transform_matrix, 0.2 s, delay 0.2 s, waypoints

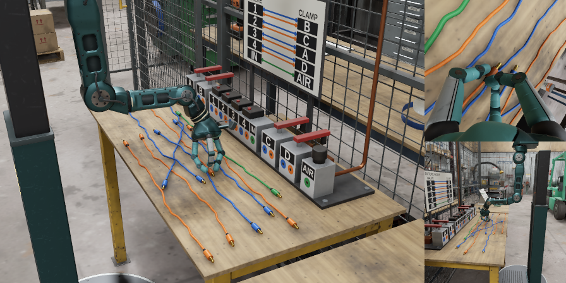R 384 -120 843, -11 -54 -84, -93 -24 27, 16, tips 0 -19 152, -10 -6 133, -16 9 152. Base. Camera -180 -1374 1605, 37 82 -44, 91 -42 -2
matrix: 0.346 -0.932 -0.111 0.384 -0.810 -0.237 -0.536 -0.120 0.473 0.275 -0.837 0.843; gripper: 0.016; thumb: 0.000 -0.019 0.152; index: -0.010 -0.006 0.133; middle: -0.016 0.009 0.152
base: 0.000 0.000 0.000

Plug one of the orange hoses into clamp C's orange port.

matrix: 0.345 -0.932 -0.111 0.384 -0.811 -0.237 -0.535 -0.112 0.472 0.274 -0.838 0.841; gripper: 0.017; index: -0.009 -0.005 0.134; middle: -0.017 0.010 0.152
base: 0.000 0.000 0.001
